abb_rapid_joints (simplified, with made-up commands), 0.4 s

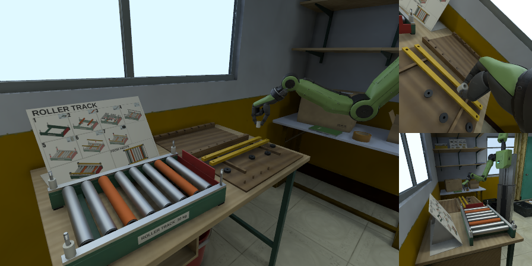R joints 22 9 90 -76 14, 601 -241 169, 0 0 -100, 97 -26 0, 6, tips 15 32 124, 16 59 125, 6 46 63, -11 43 56. Torso joints 843. Base. Camera 563 746 445, 30 -89 -34, -94 -33 4
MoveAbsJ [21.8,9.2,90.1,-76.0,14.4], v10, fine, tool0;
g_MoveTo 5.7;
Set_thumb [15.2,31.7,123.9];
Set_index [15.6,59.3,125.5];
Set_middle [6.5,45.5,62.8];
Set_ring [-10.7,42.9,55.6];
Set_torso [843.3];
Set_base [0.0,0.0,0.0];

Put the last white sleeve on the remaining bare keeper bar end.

MoveAbsJ [21.9,9.0,90.1,-76.1,14.3], v400, fine, tool0;
g_MoveTo 0.0;
Set_thumb [16.8,42.1,120.5];
Set_index [16.9,48.3,122.3];
Set_middle [6.4,45.5,62.7];
Set_ring [-10.8,42.9,55.6];
Set_base [16.9,1.8,12.5];
